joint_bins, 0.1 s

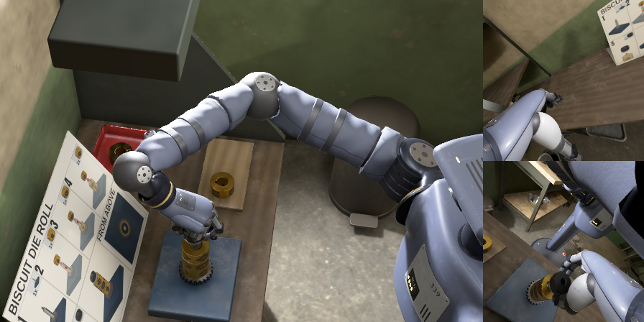R joints 107 38 -101 72 134 -115 -121, 498 -242 193, 0 0 -100, -95 31 0, 38, tips 14 18 124, 24 72 125, 7 71 125, -10 42 56, -22 42 51. L joints 98 60 -63 118 78 -97 54, 489 250 271, 0 0 -100, -100 0 0, 96, tips 15 12 123, 21 -106 124, 4 -106 125, -13 -107 122, -28 -104 102. Torso joints 527. Base. Camera 654 611 1520, -17 -59 -79, -97 24 3

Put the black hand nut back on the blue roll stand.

127 129 128 129 127 129 128 62 128 128 128 128 128 128 128 128 128 128 128 128 128 128 128 128 128 128 128 128 128 128 255 128 128 128 128 128 128 128 128 128 128 128 128 128 128 128 128 128 128 128
